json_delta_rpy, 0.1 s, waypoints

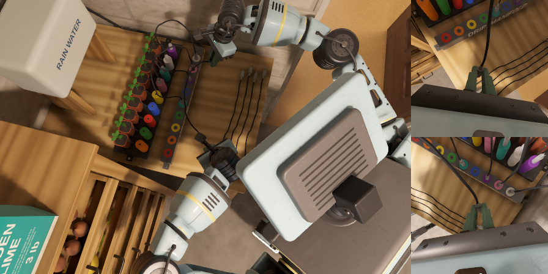R 681 -159 163, 11 30 -95, 94 -34 0, 12. L 484 76 132, 47 -11 -88, -24 -97 -1, 12. Base. Camera 320 202 1030, 22 -16 -96, -73 -68 -5

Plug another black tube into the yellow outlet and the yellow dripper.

{"right": {"position": {"x": 15.8, "y": 41.8, "z": 20.0}, "rotation": {"roll": 12.9, "pitch": -5.1, "yaw": -12.6}, "grip": 0.00}, "left": {"position": {"x": 28.3, "y": -1.1, "z": 20.0}, "rotation": {"roll": -3.4, "pitch": -14.1, "yaw": 13.0}, "grip": 0.00}, "base": {"forward": 0.3, "left": -0.3, "turn_left": 0.0}}
